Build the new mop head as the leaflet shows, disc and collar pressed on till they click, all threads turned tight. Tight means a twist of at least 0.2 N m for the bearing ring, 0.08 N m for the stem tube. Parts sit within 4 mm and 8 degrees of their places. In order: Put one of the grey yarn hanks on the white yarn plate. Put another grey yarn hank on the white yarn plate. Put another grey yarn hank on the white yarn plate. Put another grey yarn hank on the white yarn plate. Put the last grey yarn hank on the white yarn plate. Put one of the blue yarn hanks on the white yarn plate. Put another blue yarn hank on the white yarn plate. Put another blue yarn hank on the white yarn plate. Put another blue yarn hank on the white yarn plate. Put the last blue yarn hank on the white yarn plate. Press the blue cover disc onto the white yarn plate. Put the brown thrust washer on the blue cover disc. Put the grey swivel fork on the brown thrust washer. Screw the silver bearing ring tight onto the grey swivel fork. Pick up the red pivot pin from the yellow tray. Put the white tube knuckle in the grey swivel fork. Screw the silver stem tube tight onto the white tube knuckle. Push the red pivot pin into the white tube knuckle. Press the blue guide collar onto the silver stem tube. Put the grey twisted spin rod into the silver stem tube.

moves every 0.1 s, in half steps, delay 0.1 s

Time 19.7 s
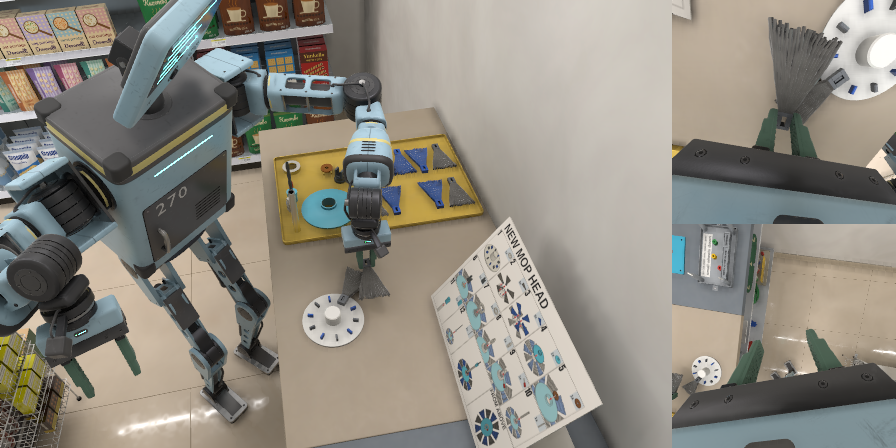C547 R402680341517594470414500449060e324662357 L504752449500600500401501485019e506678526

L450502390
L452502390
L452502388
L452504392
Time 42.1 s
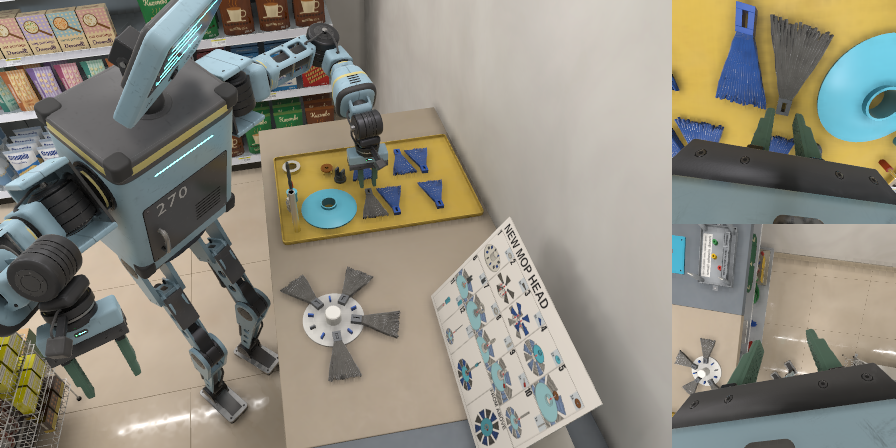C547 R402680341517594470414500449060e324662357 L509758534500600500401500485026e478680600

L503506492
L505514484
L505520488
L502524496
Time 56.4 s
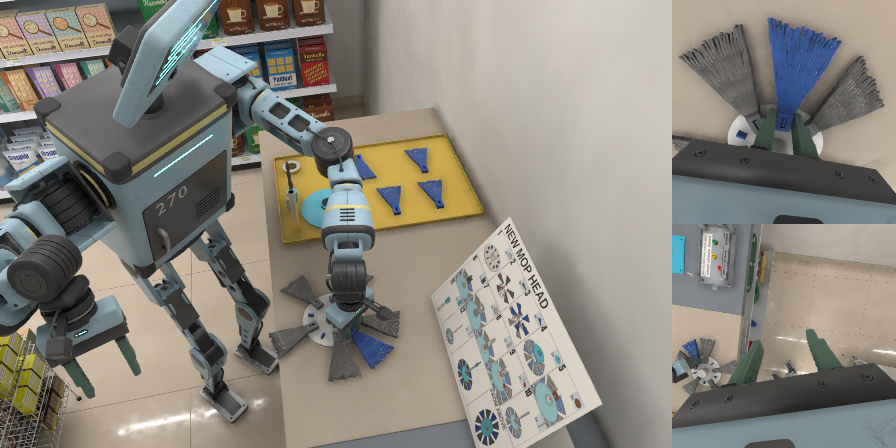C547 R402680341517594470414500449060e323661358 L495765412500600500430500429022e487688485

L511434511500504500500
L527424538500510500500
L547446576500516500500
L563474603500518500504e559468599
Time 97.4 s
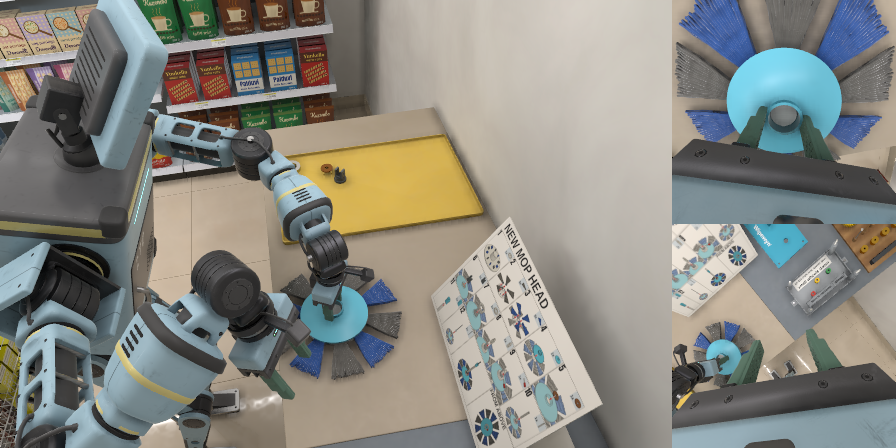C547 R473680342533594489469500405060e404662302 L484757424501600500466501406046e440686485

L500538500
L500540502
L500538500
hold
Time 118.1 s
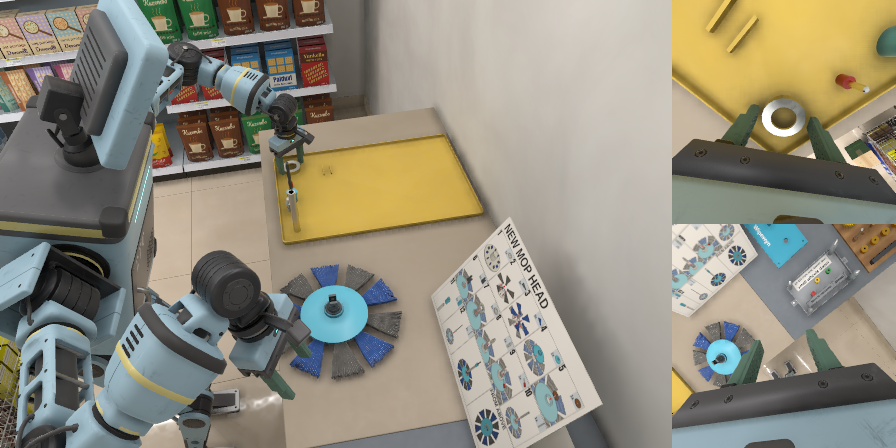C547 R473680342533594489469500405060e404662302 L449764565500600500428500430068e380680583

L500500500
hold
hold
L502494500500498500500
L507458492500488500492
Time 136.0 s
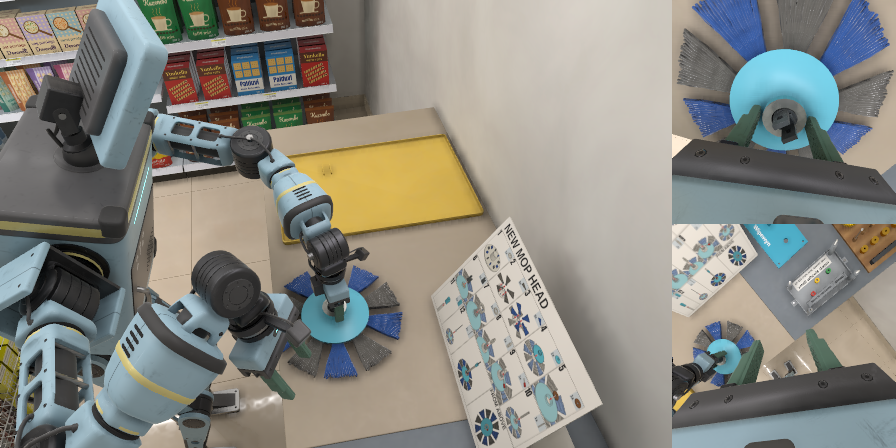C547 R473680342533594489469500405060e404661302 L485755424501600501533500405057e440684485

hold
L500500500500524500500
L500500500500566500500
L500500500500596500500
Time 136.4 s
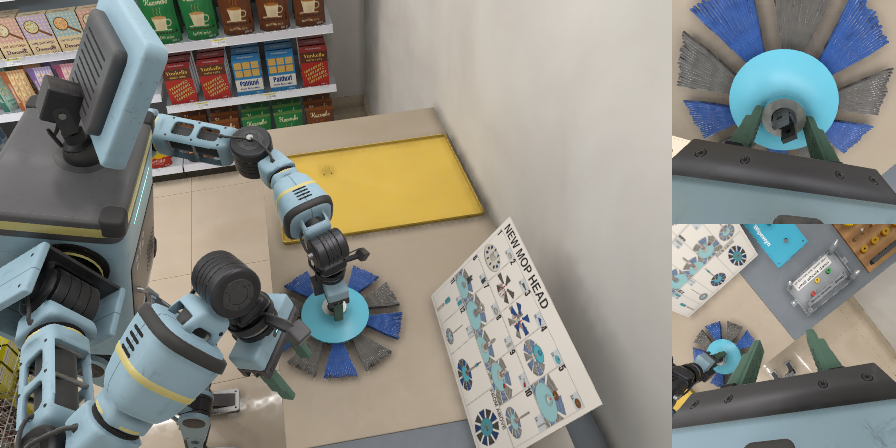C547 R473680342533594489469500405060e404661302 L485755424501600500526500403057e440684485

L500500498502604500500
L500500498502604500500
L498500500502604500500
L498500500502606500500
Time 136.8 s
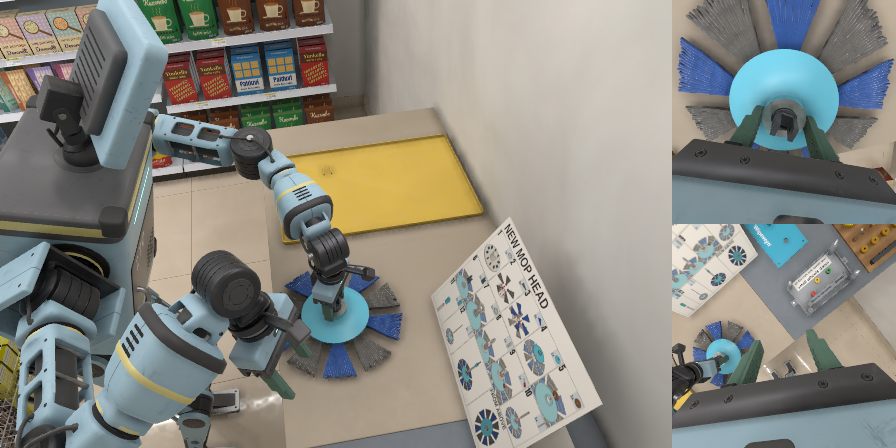C547 R473680342533594489469500405060e404661302 L485755424501600500454501411057e440685484

L498500500502606500500
L500500500502606500500
L500500500500604500500
L500500500500604500500
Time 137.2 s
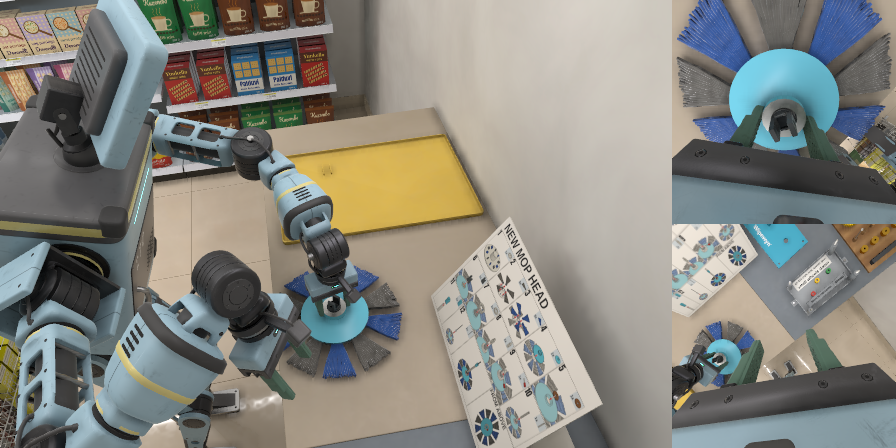C547 R473680342533594489469500405060e404661302 L485756424501600501404501471057e440685484

L498500500500606500500
L498500500500606500500
L500500500500604500500
L500508500500580500500
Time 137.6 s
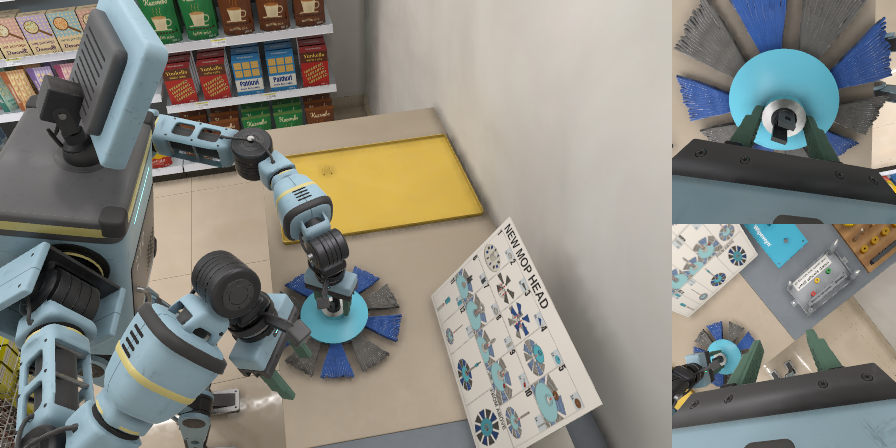C547 R473680342533594489469500405060e404661302 L485756424501600500412501548057e440686485

L500518500500540500500
L500524500500536500500
L500526502500570500500
L500524502502598500490
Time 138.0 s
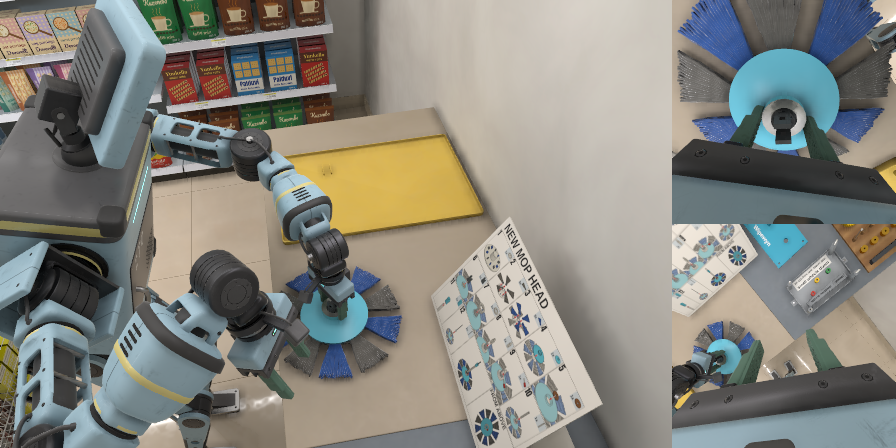C547 R473680342533594489469500405060e403661302 L485756424501600500441501581057e440686484

L500522502502606500500
L500520502502584500500
L500520502502542500500
hold
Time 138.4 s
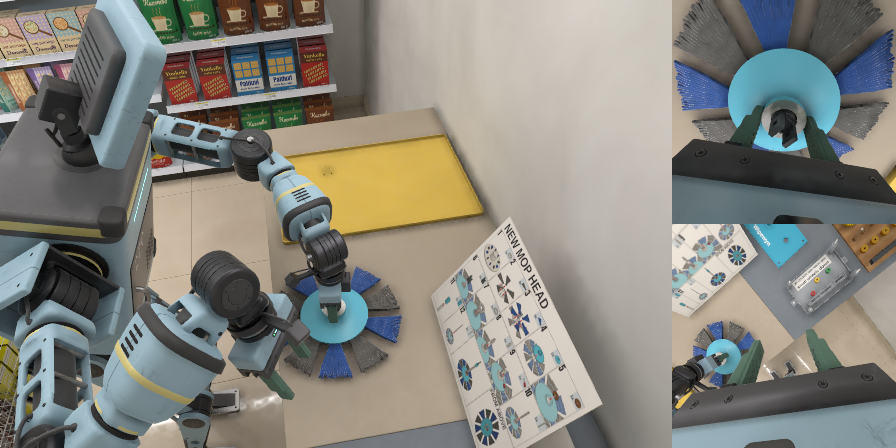C547 R473680342533594489469500405060e404661302 L485757424502600500507500600057e440687485

hold
hold
hold
L500520502502544502500
L500520502502580502500
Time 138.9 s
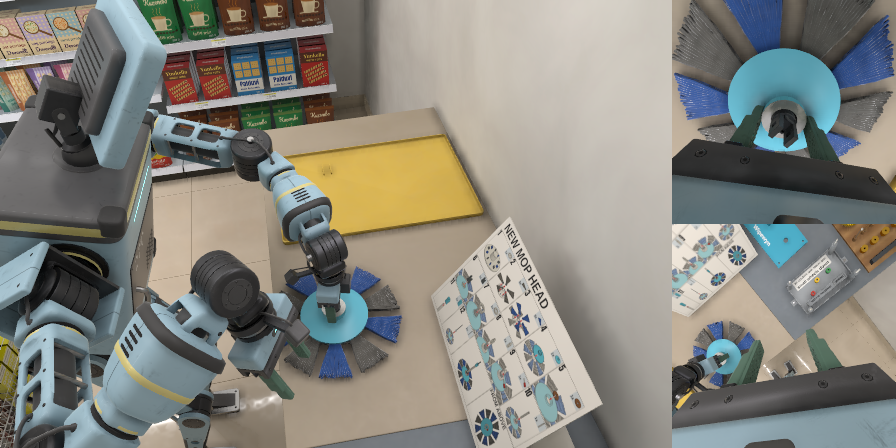C547 R473680342533594489469500405060e404661302 L485757424502600500512500599057e440687485

L500520502502560500500
hold
hold
hold
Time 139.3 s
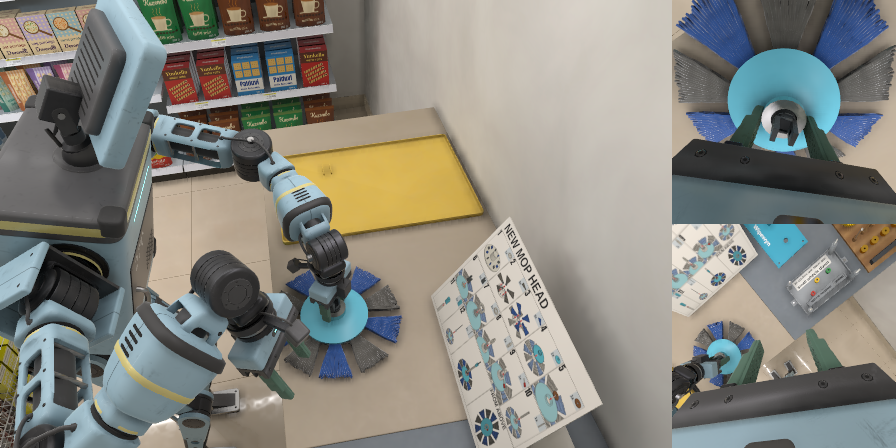C547 R473680342533594489469500405060e404661302 L485757424502600500549499587057e440687485

L500508502
L500496502
L500494502
L500494502502500500510
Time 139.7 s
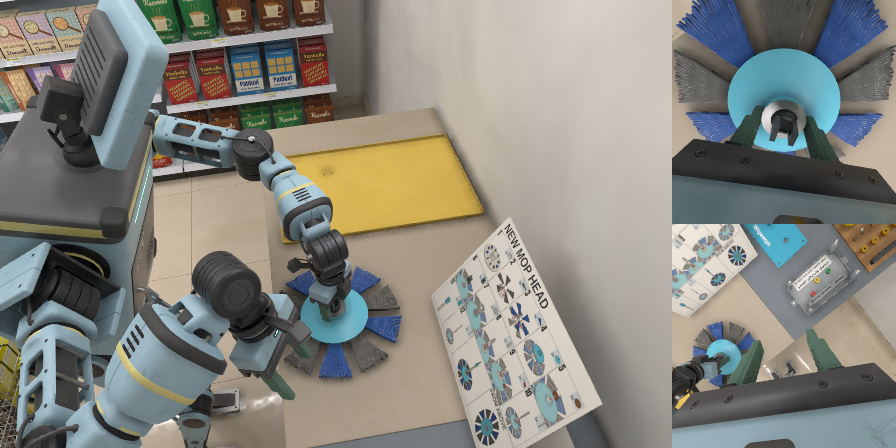C547 R474681342533594489469500405060e404662302 L485756424501600500550499587057e440687485

L498496500500500500508
hold
hold
L502502500500494500500
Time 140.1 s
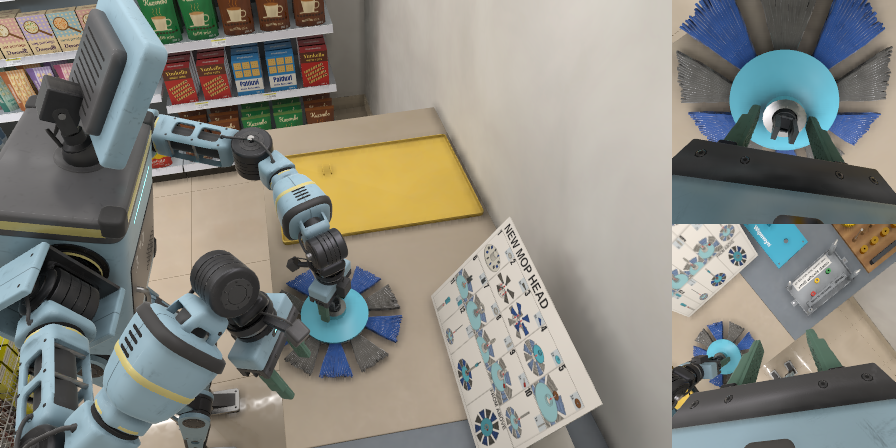C547 R473680342533594489469500405060e403661302 L485756424502600501550499587065e440686485

L500502500500462500500
L498502500500426500500
L498502500500410500500e500494498
L500502500498408500500
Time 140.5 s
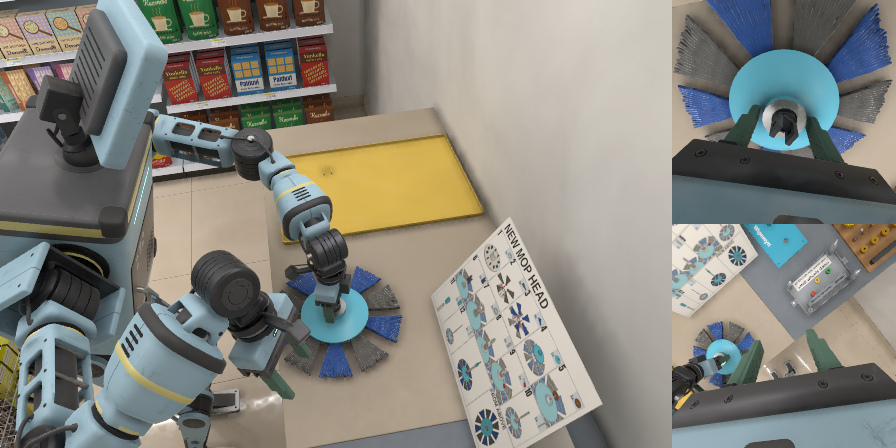C547 R473680342533594489469500405060e404661302 L485756424502600501515499599065e440686485

L502500500498408500500
L500500500498406500500
L500500498500406500500
L500500500500414500500
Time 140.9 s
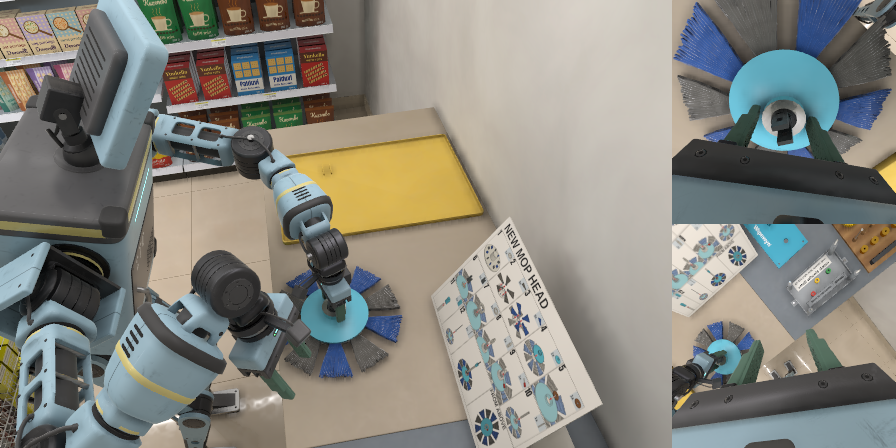C547 R473680342533594489469500405060e404661302 L485756424502600500447501585065e440685485

L500502500500446500500
L500502500
hold
L500500500
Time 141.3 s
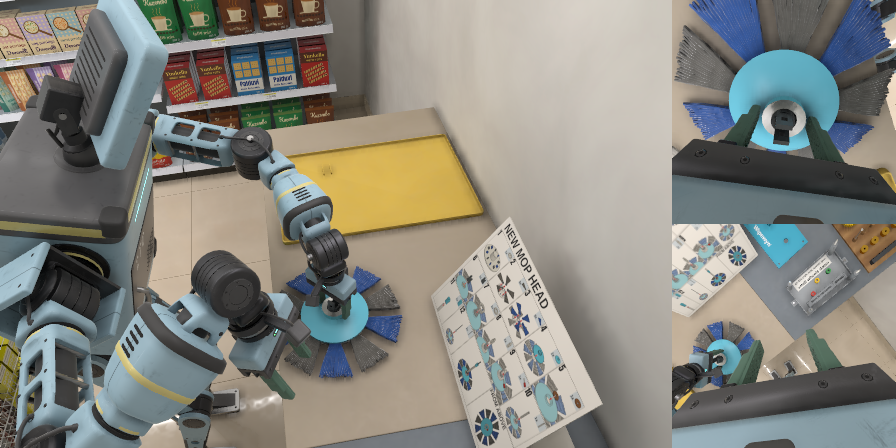C547 R473680342533594489469500405060e404661302 L485756424501600501423501563065e440685485

L500500500500500500484
hold
hold
hold
hold
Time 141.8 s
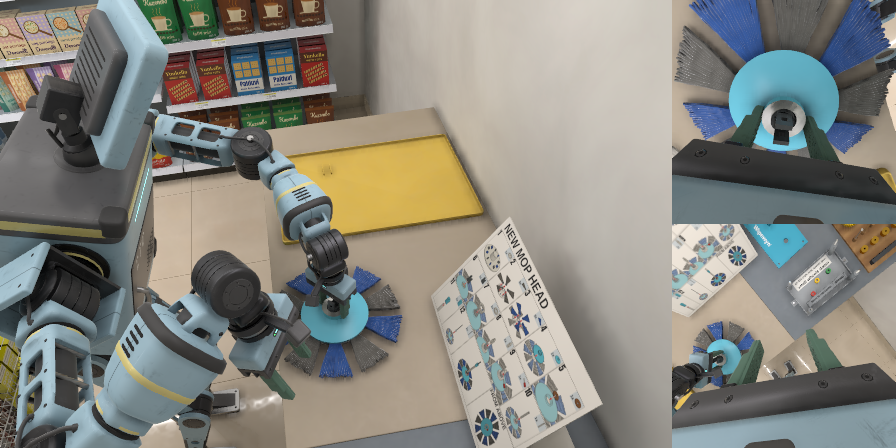C547 R473680342533594489469500405060e404661302 L485756424501600501423500563056e440685485

L500500500500500500492
L500502500
L500514500
L500524500500508500500
L500526500500546500500
L500524500500578502500
L500520500500558502500
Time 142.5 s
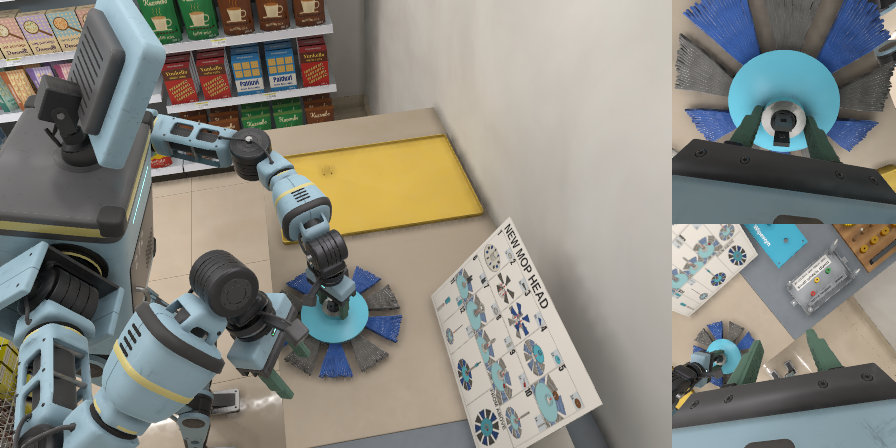C547 R473680342533594489469500405060e404661302 L485757424502600501432501574057e440686484

L500520500500524500500
hold
hold
L500510500
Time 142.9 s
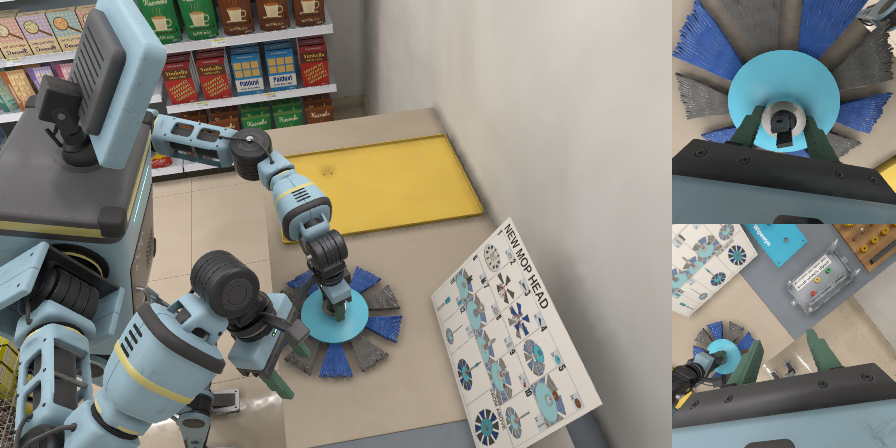C547 R473680342533594489469500405060e404662302 L485757424502600500453501588056e440686485

L500500500
L500498500
L500498500500502500510
hold
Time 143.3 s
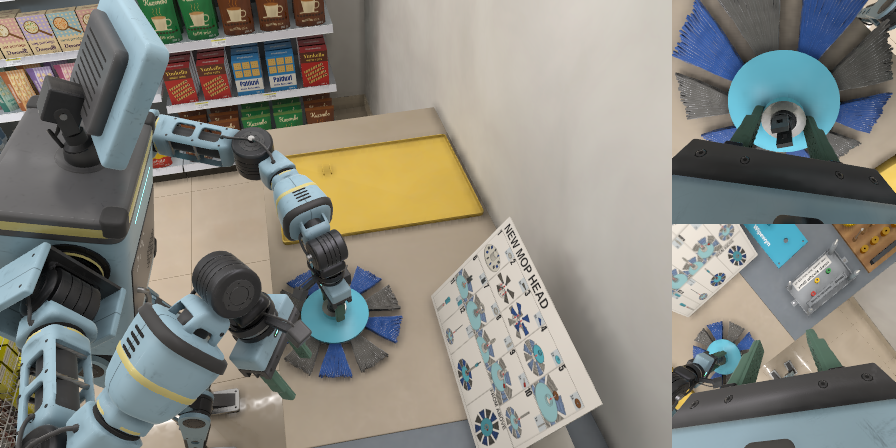C547 R473680342533594489469500405060e404662302 L485757424502600500453500589056e440686485

hold
hold
L500496500
L500466500
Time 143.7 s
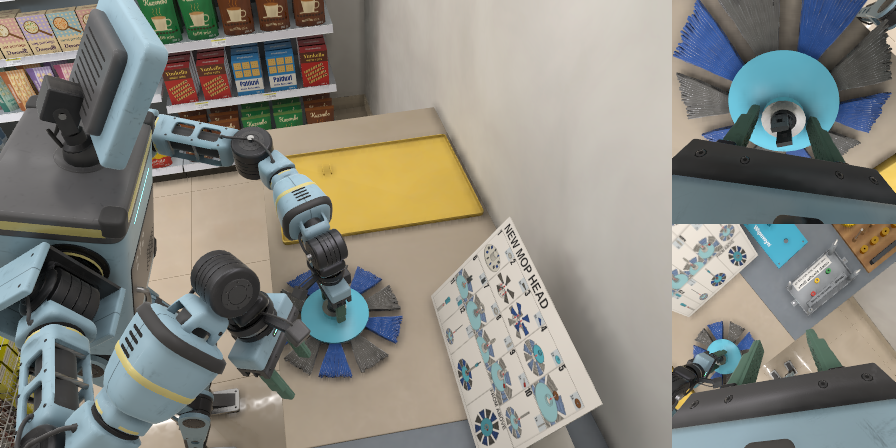C547 R473680342533594489469500405060e404661302 L485756424502600500454501589066e440686485

L500434506
L499424536500498500500
L497436570500496502500
L496460604500496502500
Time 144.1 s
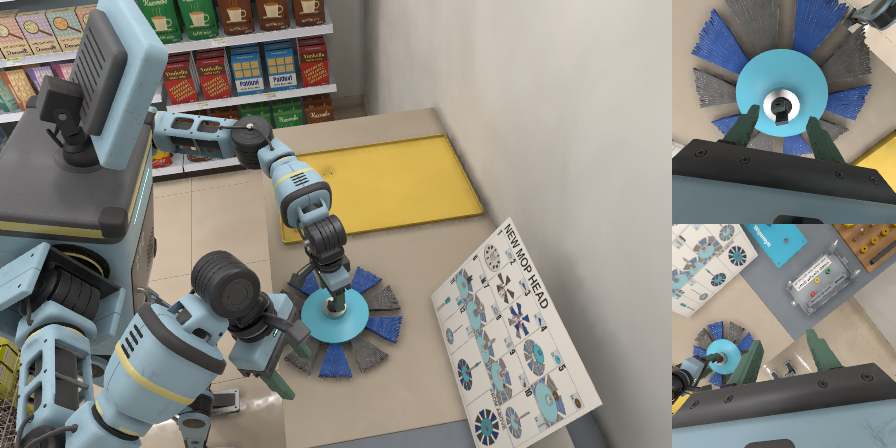C547 R473680342533594489469500405060e404661302 L485745427502600500453501588066e442679490

L495486624500496502460
L494498632500496502460e489484624
L492500632502494500461
L492500632502494500500
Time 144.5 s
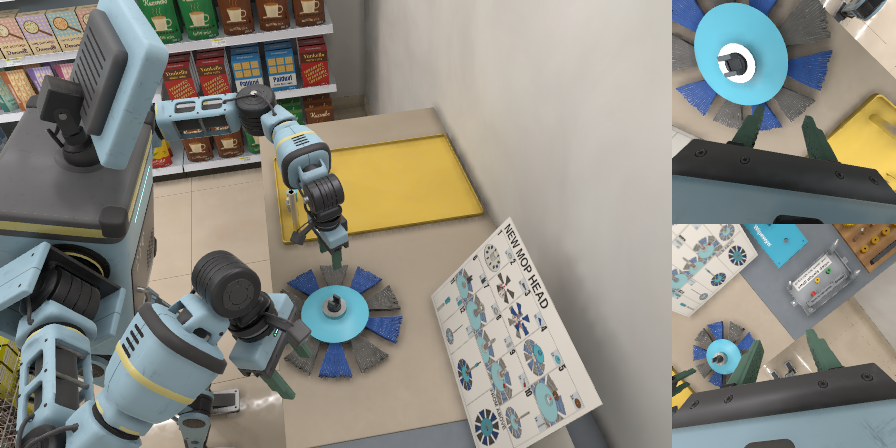C547 R473680342533594489469500405060e404662302 L483739452501600500450501587046e441674516

L492502632500496502500
L494502632500496502500
L494502632500494502500
L490500632
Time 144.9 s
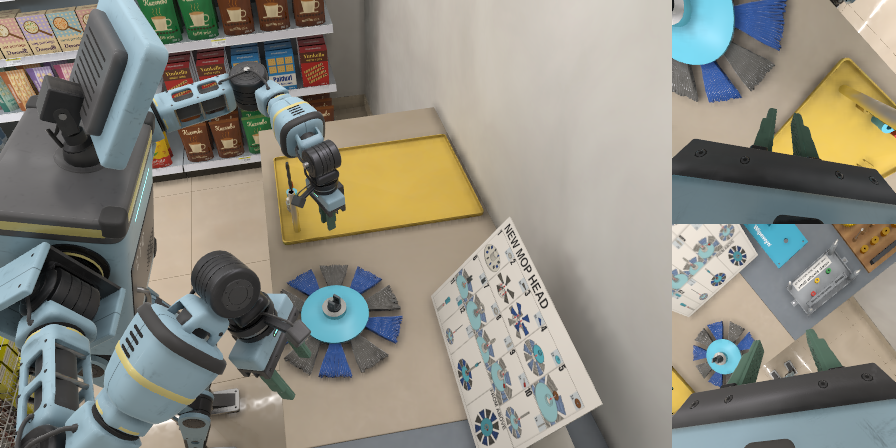C547 R473680342533594489469500405060e404662302 L482739481501600500447501585022e433673540

L485500629502496500500e442494582
L469500624502494500500e432492581
L451500619500494500500e422498583
L432502611500496502500e410502582
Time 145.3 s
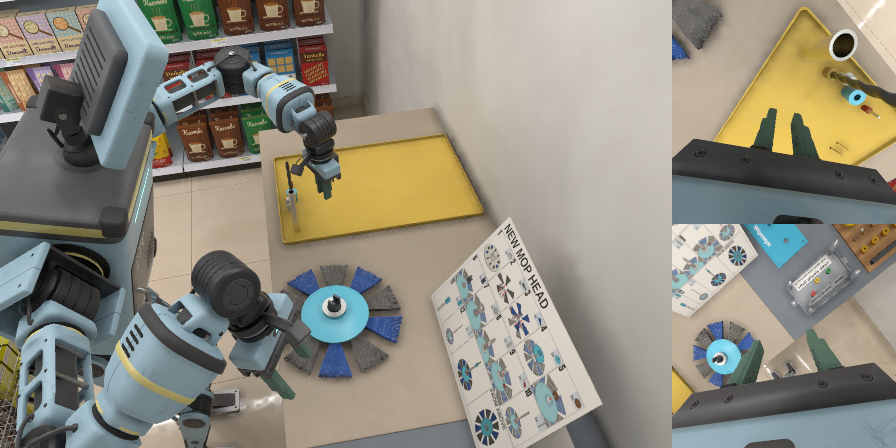C547 R473680342533594489469500405060e403661302 L477739509501600500444500583022e420672559

L420502603500496502500e402504575
L415504596500494500500e395506567
L415516592
L433544573502496502500
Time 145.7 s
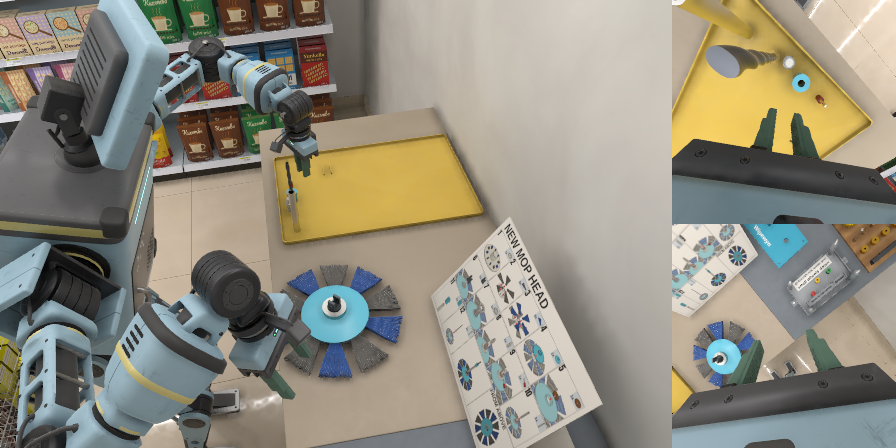C547 R473680342533594489469500405060e404662302 L460740532501600500441501581022e398673576

L454568551500496502500
L478550524
L493518508500498500500
hold
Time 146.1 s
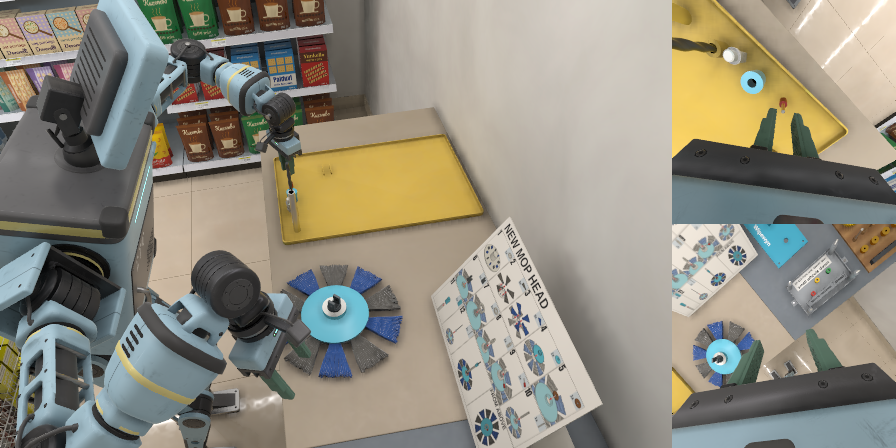C547 R473680342533594489469500405060e404662302 L449750544500600499439501579022e385677582

hold
L502516498
L504534498
L504540498
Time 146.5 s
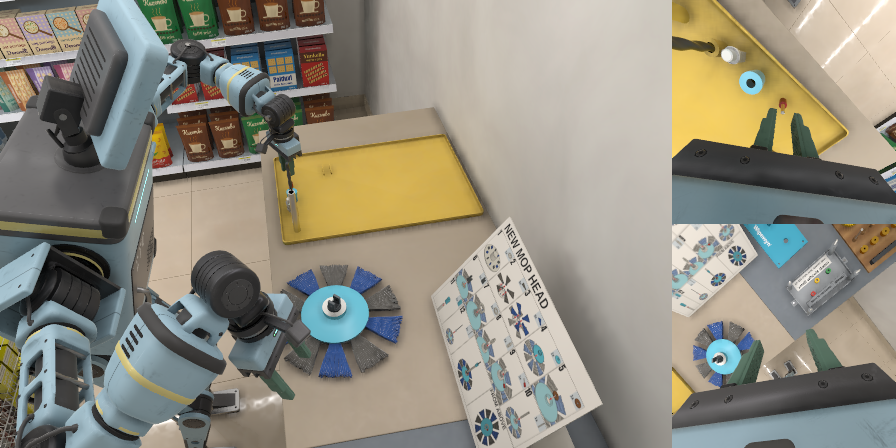C547 R473680342533594489469500405060e404662302 L449752544500600500439500579022e385678581

L502536500
L500522500
L500508500502500500478
hold
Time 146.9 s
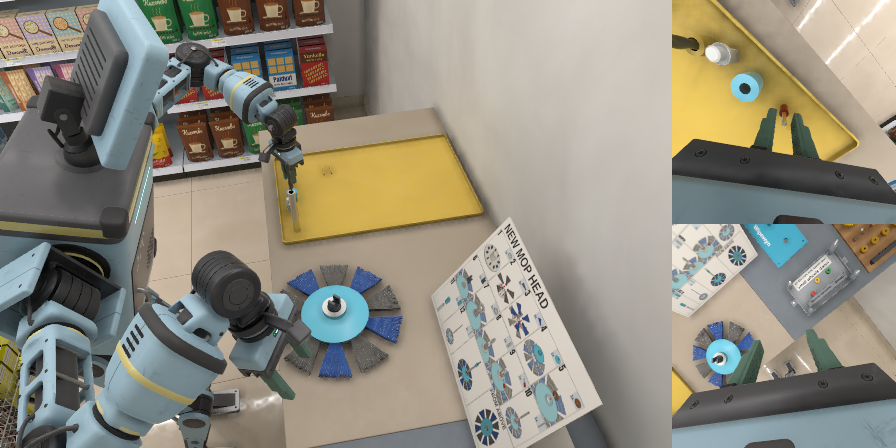C547 R473680342533594489469500405060e404662302 L450759544500600500439500579022e387680581

hold
hold
L500494500498500500500
L498464496496498504500
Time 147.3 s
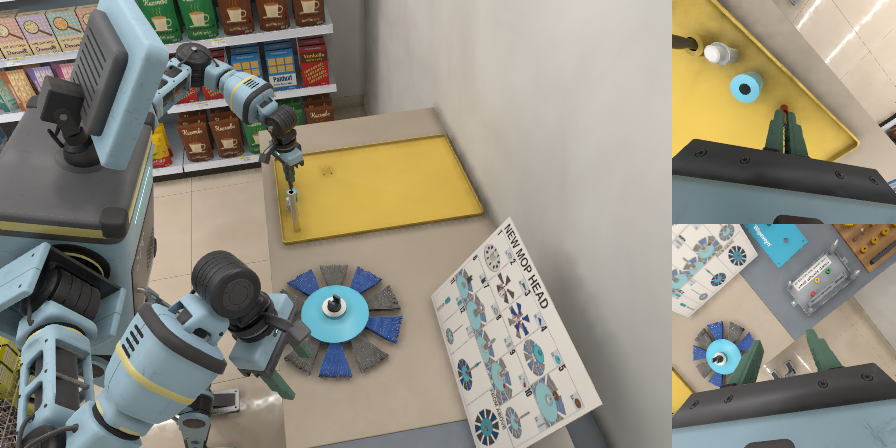C547 R473680342533594489469500405060e404662302 L450759544500600501439499579004e388680581

R499502508502502502500 L497430490491494507500e492476503
R493508544511514515500 L492416477483486515500e498474500
R486516585520526528500 L486416465472480524500e504480498
R484518607524530532500 L487418461468478528500e508484497
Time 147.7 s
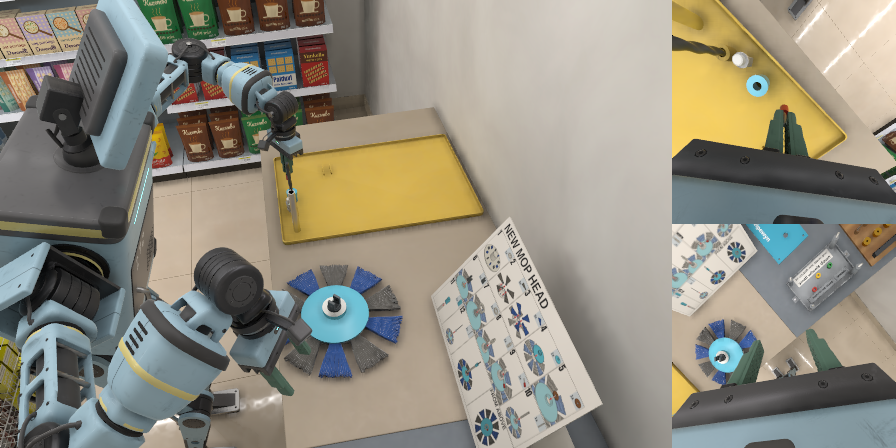C547 R472681345528596492465502406060e406660303 L449746541495600493434502575004e386676581

R484518609524530534468 L487418459466478530500e508488497
R482514607526530534500 L487414457466476530500e508486497
R482518607526532534500 L485416457466476530500
R484514607526532532500 L487416457466478528500
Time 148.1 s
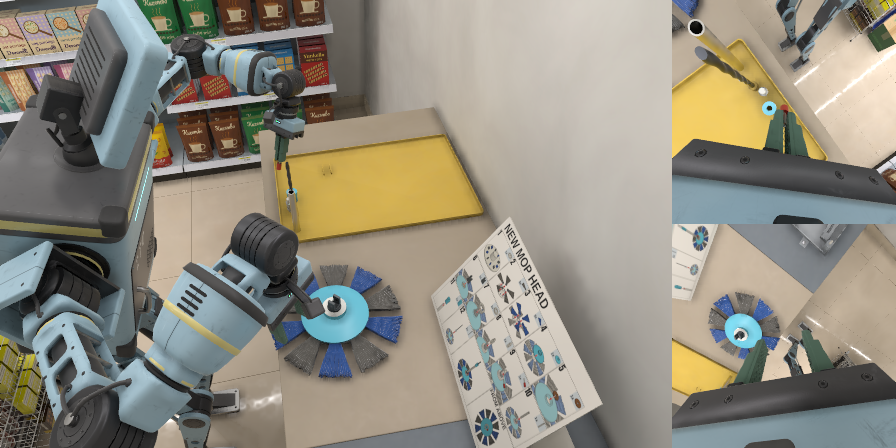C547 R469685369502600505443506418042e419656313 L446728532478591466421504562004e388673580

R484512609526532532500e541498539 L489418455466478528500
R486514611528532530500e534504533 L488430447464476527500
R488512611532532528500e530510528 L488442439464476523500
R488512611534530525500 L501458428461476519500
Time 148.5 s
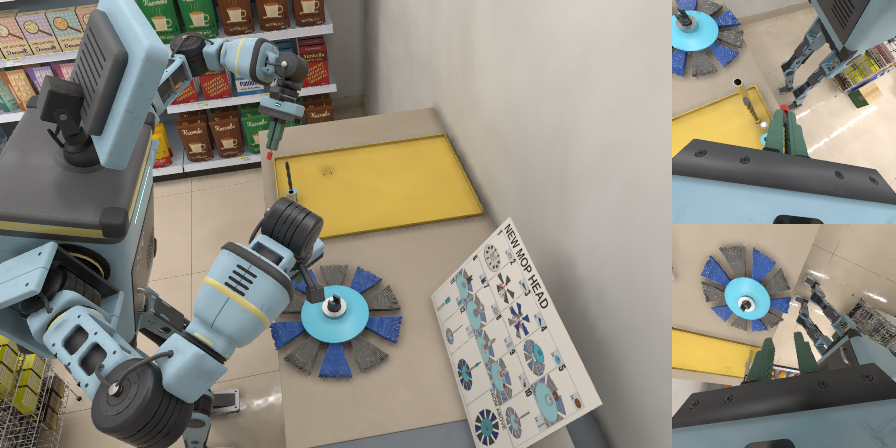C547 R465688393482595526424504435028e429656321 L444711521469574440411501546004e388672580

R490514612537530521500 L518470417459476515500
R494510614541532515500 L530472414457476511500
R494508612541532513500e512530505 L538470417457476509500e517514493
R494506610541532511500e510528507 L542468419455476509500e521514491
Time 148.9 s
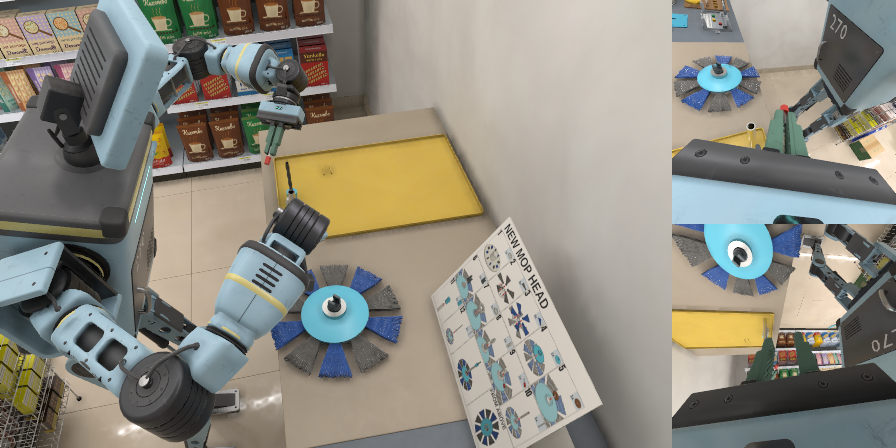C547 R463690417477580555410504456028e434662325 L447703504475548416404502529004e390675580

R496506610541532511500e513528511 L542466419455476507500
R498508608541532511500 L544468421457476507500
R498510606541532509500 L544470423459476509500
R498506606541532509500 L534476424468482506500
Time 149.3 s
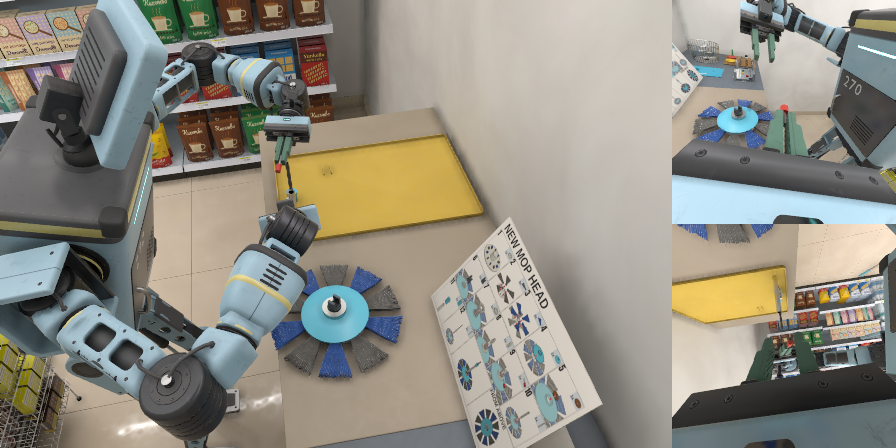C547 R462692441486558580402504480028e437668329 L456696487489517402401502511004e395679577

R497504598539530509500 L519486431480488503500
R498502560526520504500 L507492458
R499500520 L501498486498498500500
hold
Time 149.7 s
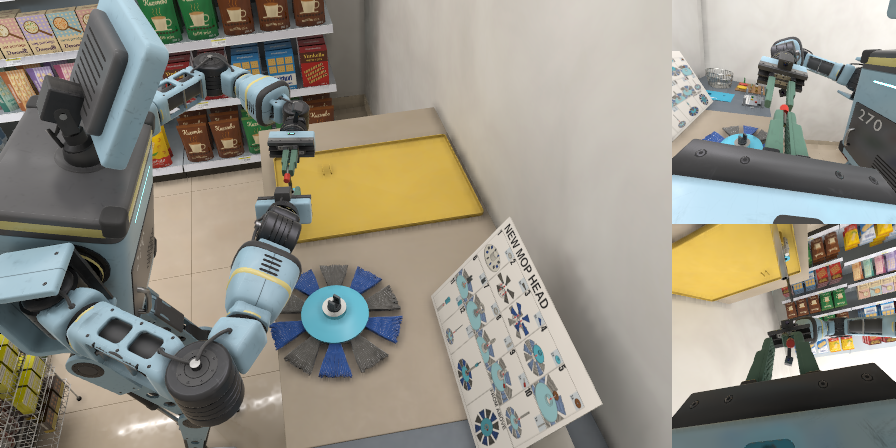C547 R462693461500535593400499501028e442671335 L461692474498500400400500502004e401684574

hold
hold
hold
hold
hold
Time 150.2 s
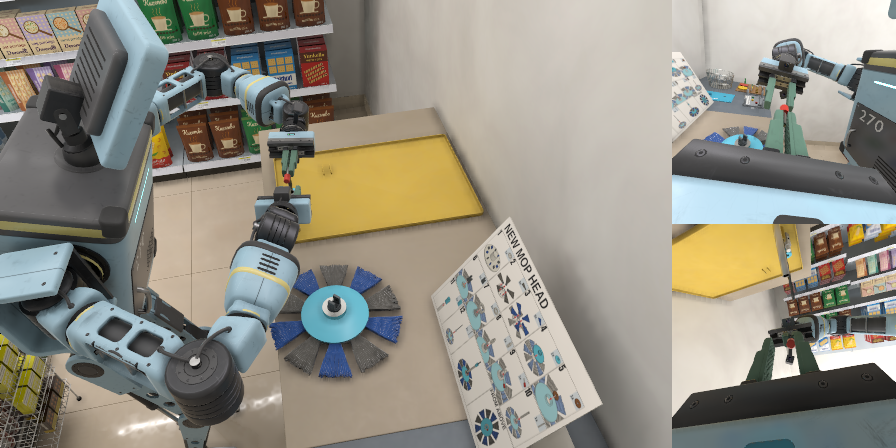C547 R462693461501535594400500501028e442671335 L461692473499500400400500501004e401684574

R502500500
hold
R500502500
hold
R495498508502500500500
R486492523
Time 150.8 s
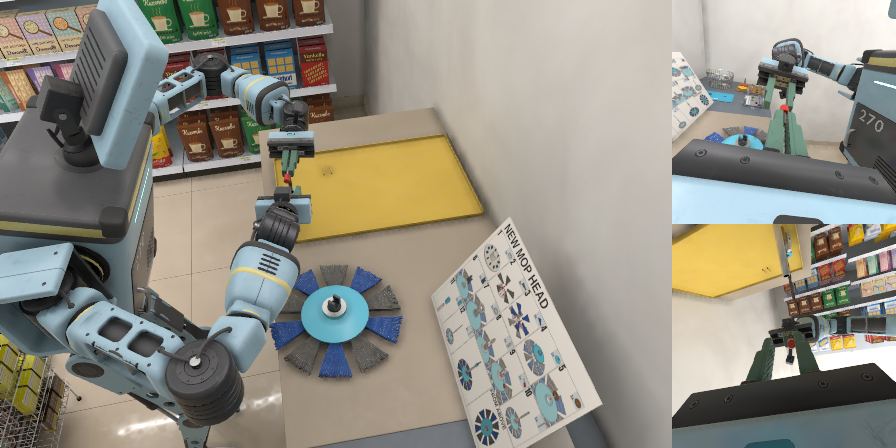C547 R462693461501535594400500501028e442671335 L461692473499500400400500501004e401684574

R485492535502500502500
R493496538e514468535
R500500528e510476529
R501498514e505488512
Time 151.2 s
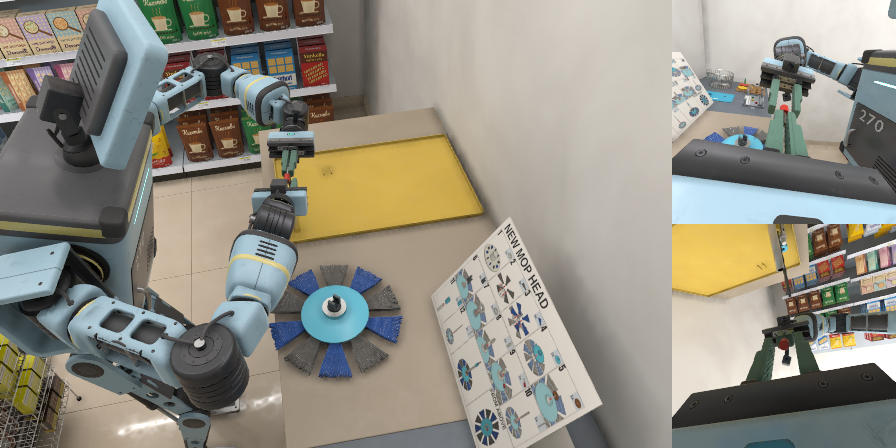C547 R459692467501533594400499501028e444666341 L461692473499500400400500501004e401684574

Re502498502 Le500494500
hold
hold
hold
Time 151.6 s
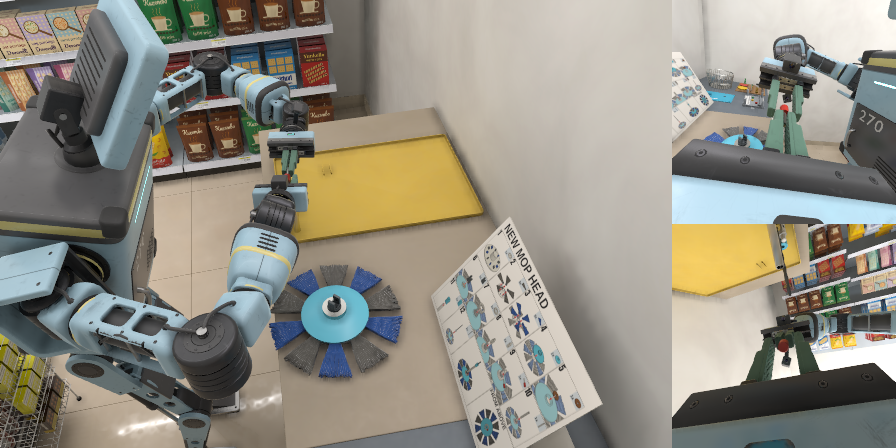C547 R460691469501533594400499501028e445665343 L461691473499500400400500501004e401683574

R500502500500500500479
hold
hold
hold
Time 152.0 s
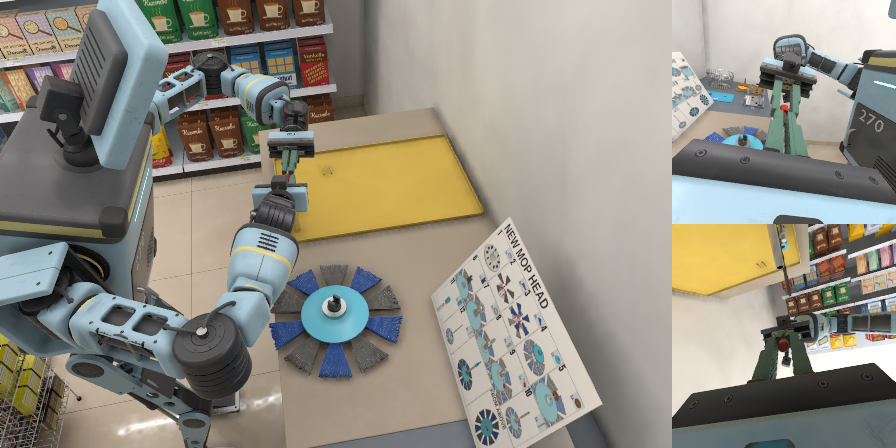C547 R460692469501533594400499501014e445665343 L461692473498500400400500502004e401683574

hold
hold
hold
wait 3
L500500500500500500511
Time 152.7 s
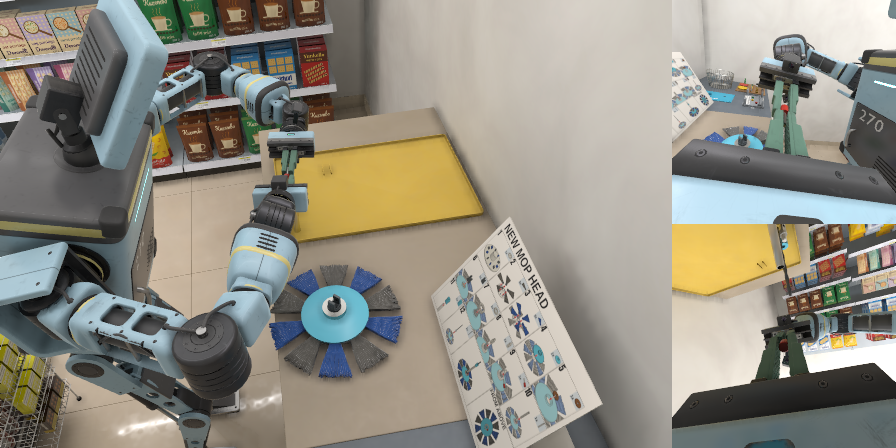C547 R460692469501533594400499502012e445664343 L461692473499500400400500501004e401683574

hold
hold
hold
L501500510
